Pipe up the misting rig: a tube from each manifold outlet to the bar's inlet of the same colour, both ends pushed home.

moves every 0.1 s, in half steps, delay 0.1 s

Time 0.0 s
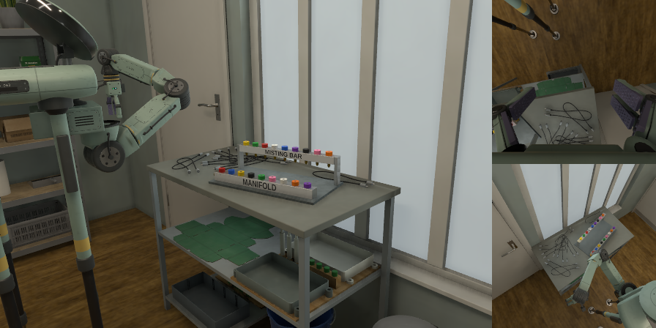C516 R358563674500600500453500588120e432539637

hold
B503498498
B511494491
B523488482
B535482473
B544476466
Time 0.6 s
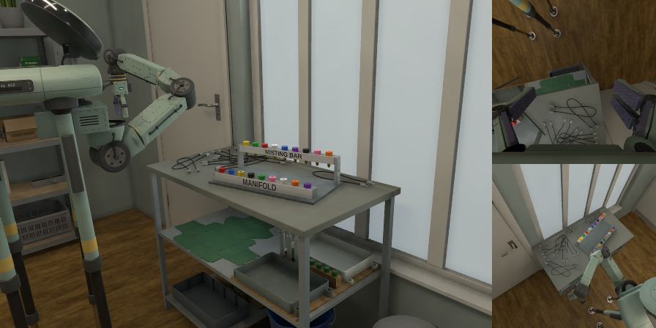C516 R369563673500600500456500590120e438539634

B550472462
B555469458
B556468456
B556468455
B553470458
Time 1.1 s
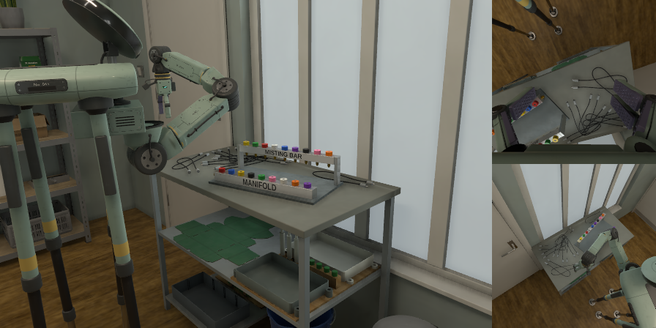C516 R419564663500600500470500595120e480539615

B547473463
B541476468
B531482475
B521489483
B510496492
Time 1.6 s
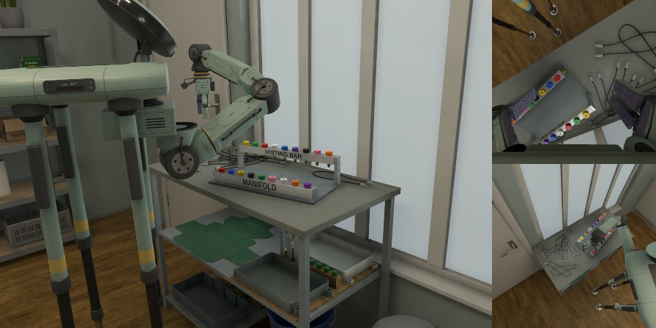C516 R457563649499600500482500598120e514539592

hold
hold
hold
hold
hold
hold
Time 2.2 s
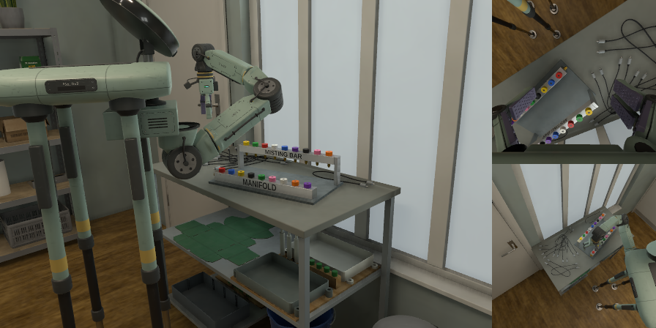C516 R458563648500600500483500598120e517539590

R524500496503506505460
R550500490508514508460
R585498482510520511460
R609498477510522511460e544518397
R624498473510522511460e538518388
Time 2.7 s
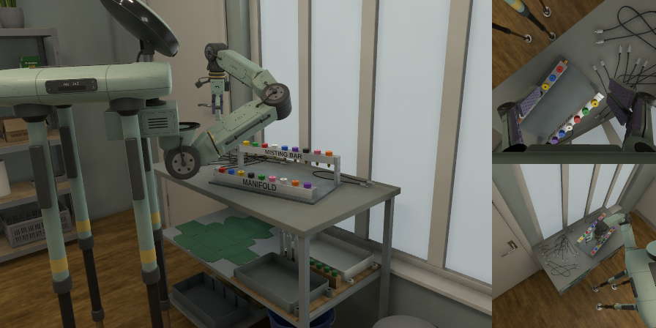C516 R471563645494600506494494600105e523544582

R631500468509522506460e526512387
R635500469507522506460e515508397
R637500472505522503460e510512416
R637500472504520501460e500502424
R635500471504520501460e493494435
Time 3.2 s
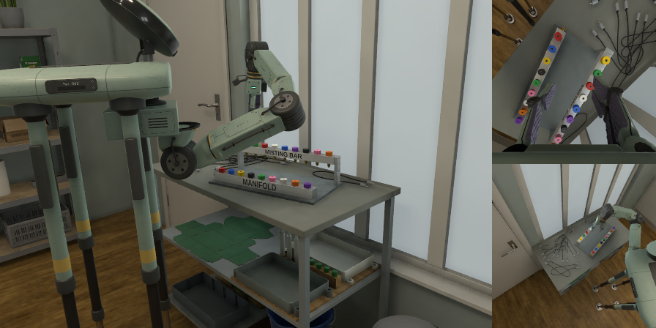C516 R506563638490598515514487598059e529547554

R635498471502522499500
R635500471500522498500
R637500472500522498500
R635500471499522498500
R634500473497522497500
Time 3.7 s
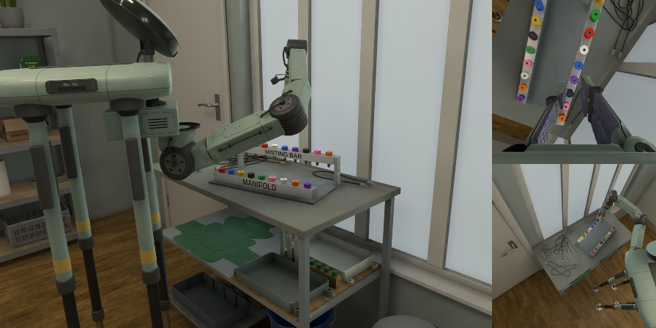C516 R543563629492598518533486593024e529548543

R632502475495520495500
R634508475495522495500
R632518475493522496500
R625542477491522496500
R618564480491520496500
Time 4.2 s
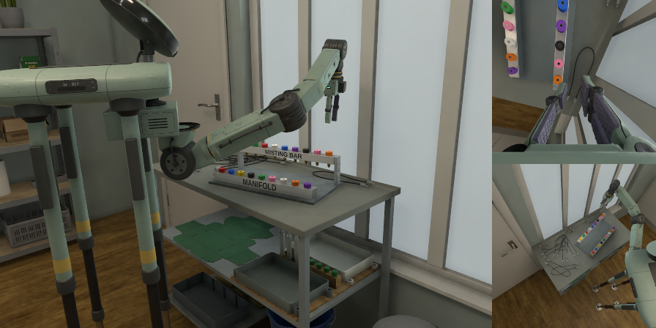C516 R578566621497599514551490585024e529547549

R603584484491518496500
R594600486489518495500
R579610490488516497500
R567618494488516497500
R546614499488512497500
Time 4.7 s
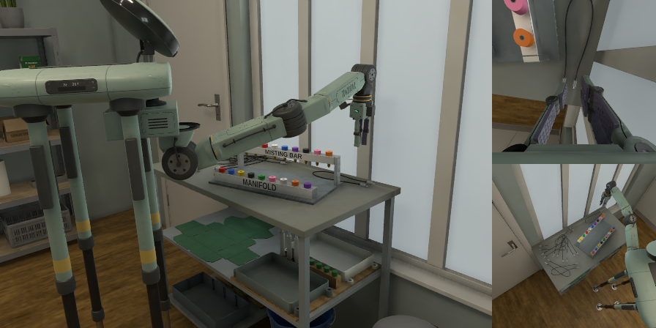C516 R603591616499600505564497577024e532555563

R527598500490510498500
R509570504
R503546505
R500524502
R500512502
